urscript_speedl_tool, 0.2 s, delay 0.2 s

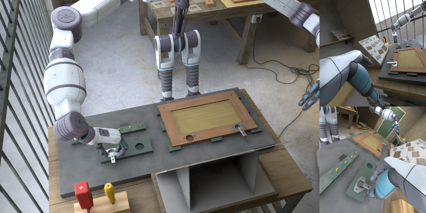R -194 981 687, 0 100 0, 96 0 26, 28, tips 21 34 153, 30 82 155, 6 82 155. L 626 887 892, -42 91 -7, 59 33 74, 119, tips 21 14 152, 30 -130 154, 6 -130 154. Base. Camera 1078, 0 72 69, 100 0 0

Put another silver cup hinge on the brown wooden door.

speedl(in_tool([0.002, -0.001, 0.054, 0.00, 0.00, 0.00]), a=5) # right
rq_move(195) # right
set_thumb([0.000, 0.000, 0.000]) # right
set_index([0.000, 0.000, 0.000]) # right
set_middle([0.000, 0.000, 0.000]) # right
speedl(in_tool([0.000, 0.000, 0.000, 0.00, 0.00, 0.00]), a=5) # left
rq_move(0) # left
set_thumb([0.000, 0.000, 0.000]) # left
set_index([0.000, 0.000, 0.000]) # left
set_middle([0.000, 0.000, 0.000]) # left
set_base([0.000, 0.000, 0.00])
